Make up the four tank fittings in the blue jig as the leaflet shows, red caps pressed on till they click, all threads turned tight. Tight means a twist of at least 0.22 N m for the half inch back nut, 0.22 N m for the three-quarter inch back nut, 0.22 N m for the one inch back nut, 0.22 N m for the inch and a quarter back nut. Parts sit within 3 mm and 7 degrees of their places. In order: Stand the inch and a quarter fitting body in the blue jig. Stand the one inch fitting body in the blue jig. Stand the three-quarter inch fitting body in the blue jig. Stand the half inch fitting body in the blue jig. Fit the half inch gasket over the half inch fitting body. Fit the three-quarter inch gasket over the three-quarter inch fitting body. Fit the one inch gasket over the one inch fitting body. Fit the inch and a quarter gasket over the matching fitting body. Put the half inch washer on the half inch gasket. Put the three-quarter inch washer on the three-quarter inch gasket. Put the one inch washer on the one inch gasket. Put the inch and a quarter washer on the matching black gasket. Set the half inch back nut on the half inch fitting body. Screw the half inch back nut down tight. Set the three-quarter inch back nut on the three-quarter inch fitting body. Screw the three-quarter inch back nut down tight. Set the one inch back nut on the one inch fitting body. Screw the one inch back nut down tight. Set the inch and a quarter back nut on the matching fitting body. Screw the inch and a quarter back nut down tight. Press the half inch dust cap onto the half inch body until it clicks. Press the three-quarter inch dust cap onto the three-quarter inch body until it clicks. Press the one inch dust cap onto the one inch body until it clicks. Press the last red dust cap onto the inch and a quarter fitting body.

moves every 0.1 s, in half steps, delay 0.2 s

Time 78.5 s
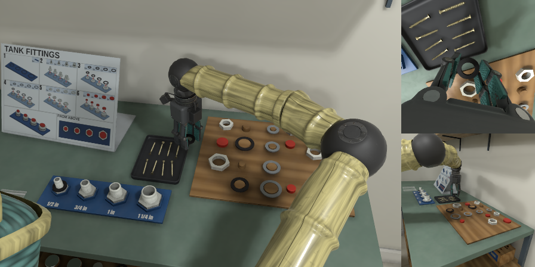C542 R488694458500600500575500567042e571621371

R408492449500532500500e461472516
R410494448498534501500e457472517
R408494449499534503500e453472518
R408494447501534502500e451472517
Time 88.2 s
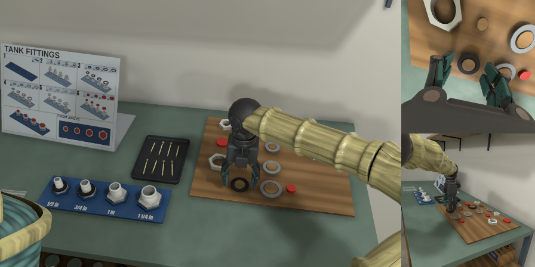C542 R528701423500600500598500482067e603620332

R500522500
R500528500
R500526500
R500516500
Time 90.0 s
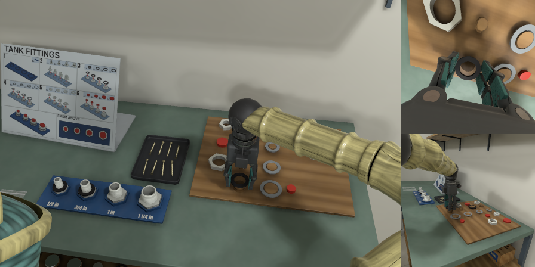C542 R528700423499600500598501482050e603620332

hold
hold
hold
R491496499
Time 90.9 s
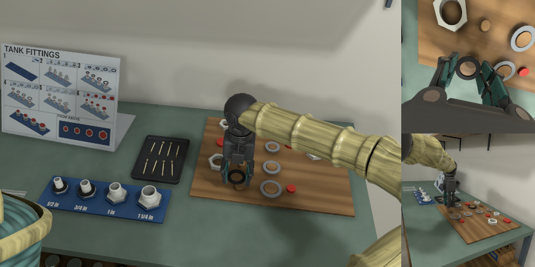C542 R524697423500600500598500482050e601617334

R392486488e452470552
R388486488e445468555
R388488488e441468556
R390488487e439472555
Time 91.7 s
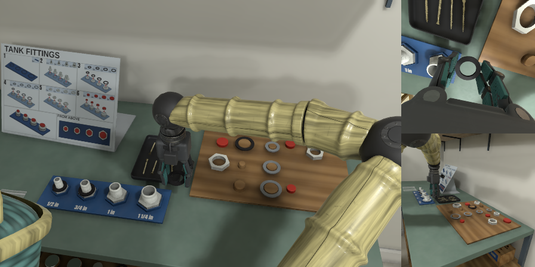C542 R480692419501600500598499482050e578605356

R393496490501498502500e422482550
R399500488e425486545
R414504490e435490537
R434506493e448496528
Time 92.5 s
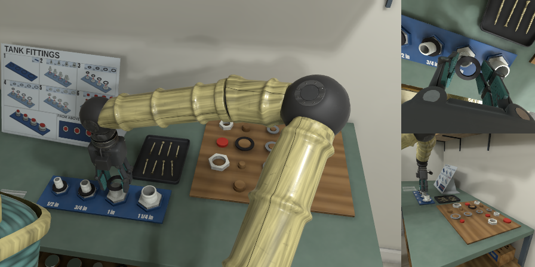C542 R441691415501600500599499483050e548598374

hold
hold
hold
hold
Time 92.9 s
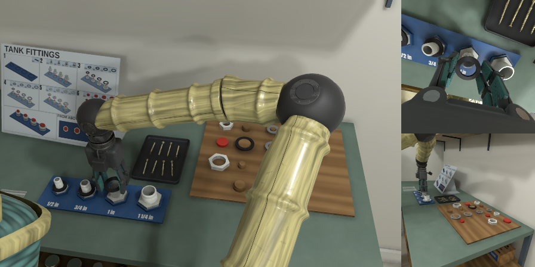C542 R440692415500600500599500483050e547599375

hold
R501504502
R499510504
R498512505
R498510505
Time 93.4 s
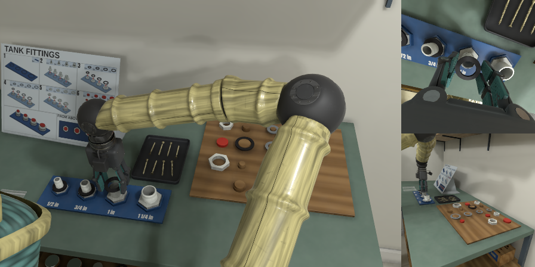C542 R440693415500600500599500483050e547599375

R499506503
hold
hold
hold
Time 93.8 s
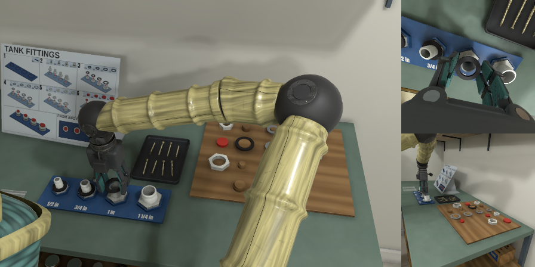C542 R440695416500600500599500483050e547600376

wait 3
R501502502
R501504502
R499504503
R499504503
R498504501
R500506500
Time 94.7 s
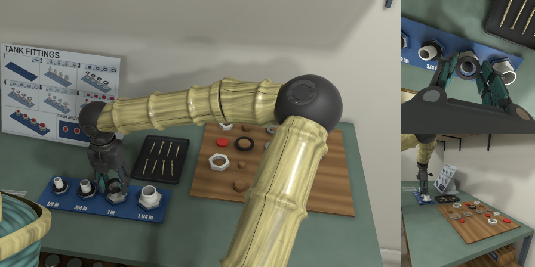C542 R440695416500600500599500483050e547600376

R500506500
R500504500
hold
hold
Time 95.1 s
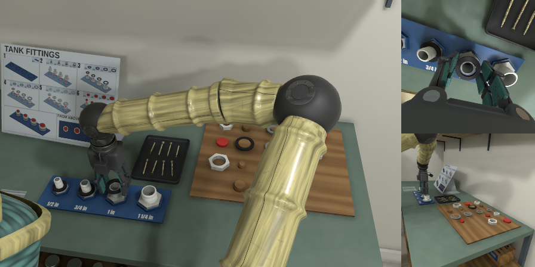C542 R440697417500600500599500483050e546600377

hold
R497502499
R497506499
R498508501e502512506
R500510500e502514506
R500514500e499508504
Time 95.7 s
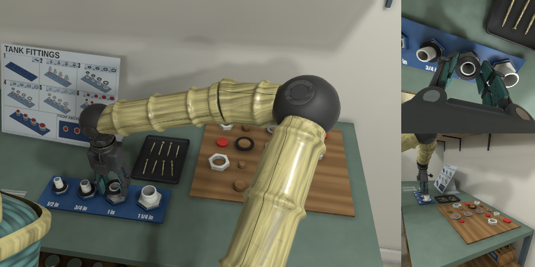C542 R440697417500600500599500483050e546600377

R500516500
R497516499
R499516498498502501514
R500510500
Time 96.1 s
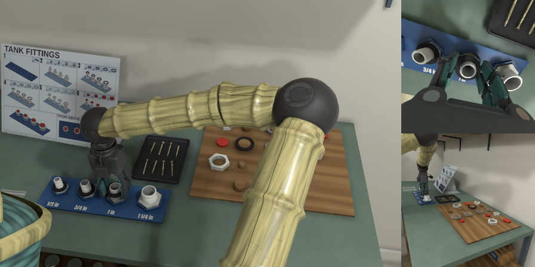C542 R440700417500600500599500483050e546603378

R500504500500500500500
hold
hold
hold
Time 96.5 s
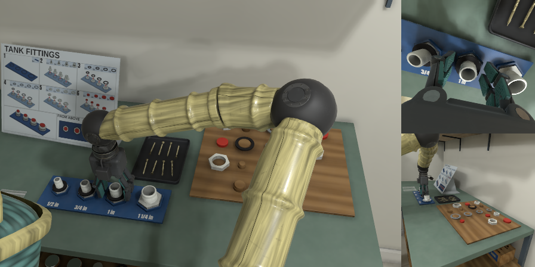C542 R440703417500600500598500482064e546603379

R500488500
R500474500
R503452503500498500500e510486486
R513438508500494500512e521484480
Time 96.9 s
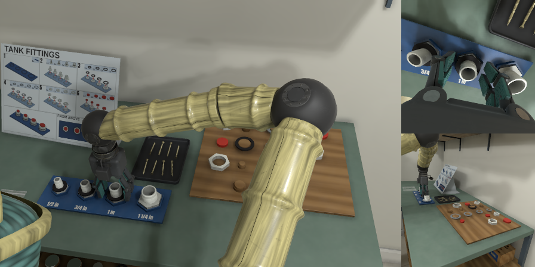C542 R440702417500600500598500483064e546603378

R539446520500484500500e538494476
R564464533500474500500e555510475
R580482542500466500500e562526477
R588494546500462500500e562532478
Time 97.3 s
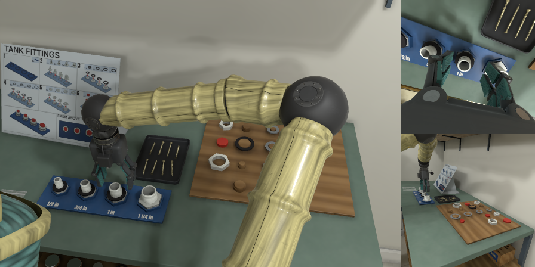C542 R444691419500600500599500488076e550600374

R588498546500462500500e560532477
R588498546499462498500e554530477
R586498547501462497500e549528477
R586498547502462499500e547530477
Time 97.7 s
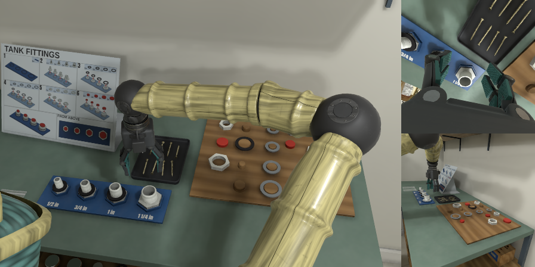C542 R462688428499600500599501516076e564606369

R588498546502462499500e543530479
R588498546501464497500e539526478
R588502546499466498500e534526482
R588506546500466500500e532526483
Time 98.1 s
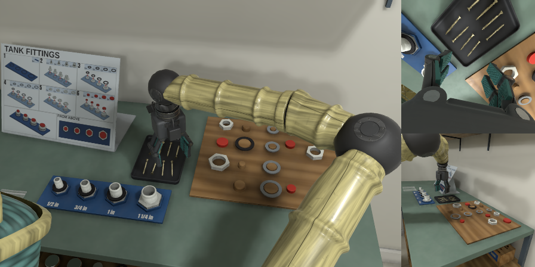C542 R481688438499600500590501543076e575613364

R590510547502470499500e530526483
R590514547501474497500e525526487
R588518548501478497500e520526491
R588522548502482499500e520526491
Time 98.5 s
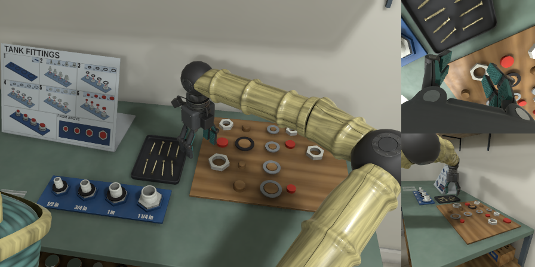C542 R501689448499600500577501564076e582619360

R588528546500486500500e517528494
R588530546502490499500e514528497
R576530542501494497500e508524499
R562528533e505522502
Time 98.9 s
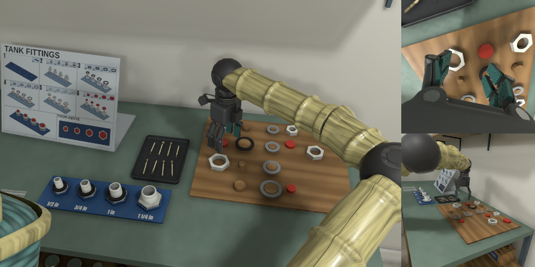C542 R521694458499600499567501574076e586625358

R542520524e503512501
R526514514502500499500e501504502
R511506507e502504499
hold
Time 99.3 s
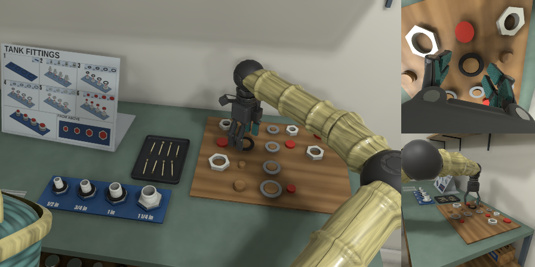C542 R535700465500600499565501576076e588630358

hold
hold
hold
hold
R497510499
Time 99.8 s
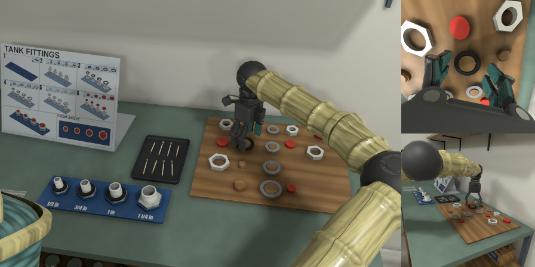C542 R537701466500600500565500576076e588630358

R496522499
R496526499
R496524499
R497514497
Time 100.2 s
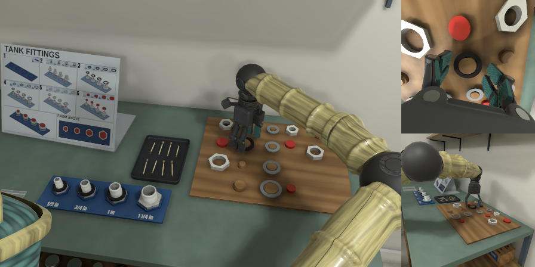C542 R536704466500600500565500576076e588631359

R497504499
hold
R498498501500500500482
hold
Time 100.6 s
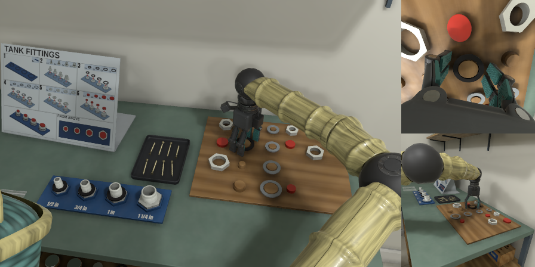C542 R536707466500600500565500576076e588632359

hold
hold
hold
hold
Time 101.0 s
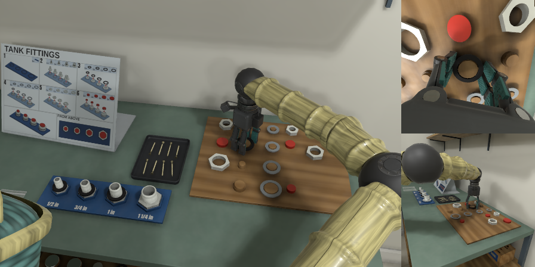C542 R536707466500600500565500576059e588632359

R499478498
R499458498e501488496
R500456500e501490496
R500470500
R500484500
